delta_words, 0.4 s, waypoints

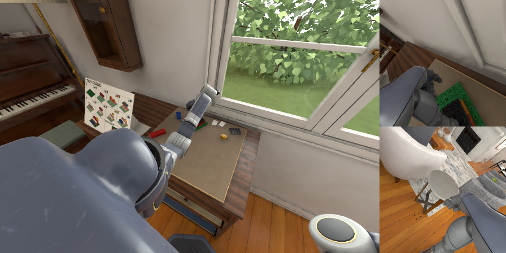R 526 354 -175, 2 100 1, 2 1 -100, 96, tips 15 -12 123, 21 106 124, 4 106 125, -13 107 122, -28 104 102. L 35 525 685, 0 100 0, 59 0 -81, 59, tips 16 3 124, 15 -97 125, 6 -43 74, -10 -41 63, -22 -39 59. Base. Head 48 43. Camera 1369, 0 68 73, 100 0 0

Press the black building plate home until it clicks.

R near 1 tipaway 0 L left 3 down 21 near 2 tipleft 2 close 1t499500500i500500500m500500501r500500503l501500500 B500500500 E499500
